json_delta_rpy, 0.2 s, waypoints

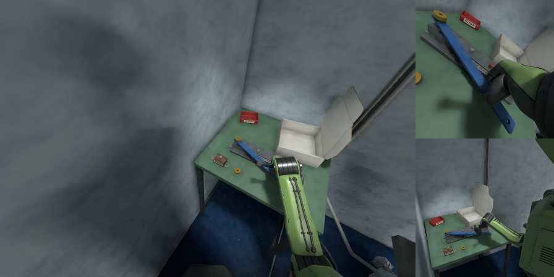R 536 -293 43, 1 0 -100, 89 -45 1, 15, tips 17 32 124, 20 64 125, 4 59 124, -12 58 121. Base. Head 1 45. Camera 132 0 676, 70 1 -71, 2 -100 0

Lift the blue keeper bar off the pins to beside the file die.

{"arm": {"position": {"x": 0.2, "y": 1.6, "z": -2.1}, "rotation": {"roll": 0.0, "pitch": 0.0, "yaw": 0.5}, "grip": 0.00, "thumb": {"thumb_x": -2.0, "thumb_y": 20.0, "thumb_z": -7.0}, "index": {"index_x": 0.0, "index_y": -15.0, "index_z": -5.0}, "middle": {"middle_x": 0.0, "middle_y": -4.0, "middle_z": -2.0}, "ring": {"ring_x": 0.0, "ring_y": -1.0, "ring_z": 0.0}}}
